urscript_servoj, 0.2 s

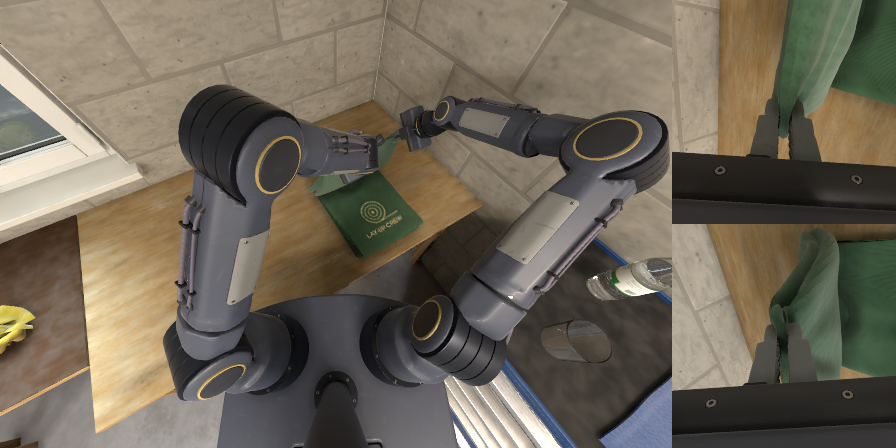R joints 28 42 31 84 -21 28 -115, 651 -219 1033, 53 37 -76, -71 -30 -64, 7. L joints -51 52 -18 93 -59 43 21, 547 -23 1034, 61 23 -76, -64 -42 -64, 8. Torso joints 588. Base. Head -2 61. Camera 39 -5 1583, 48 -2 -88, -4 -100 0
servoj([0.4881, 0.7397, 0.5347, 1.4575, -0.3686, 0.4892, -2.0144]) # right
rq_move(240) # right
servoj([-0.8917, 0.9024, -0.3107, 1.6183, -1.0314, 0.7476, 0.3690]) # left
rq_move(237) # left
set_torso([0.588])
set_base([0.000, 0.000, 0.0000])
set_head([-0.0423, 1.0636])

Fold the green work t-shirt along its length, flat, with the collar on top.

servoj([0.5302, 0.7240, 0.5397, 1.5266, -0.3742, 0.4348, -2.0336]) # right
rq_move(243) # right
servoj([-0.9208, 0.9234, -0.3120, 1.6428, -1.0343, 0.7496, 0.4111]) # left
rq_move(241) # left
set_base([0.000, 0.000, -0.0004])
set_head([-0.0440, 1.0632])
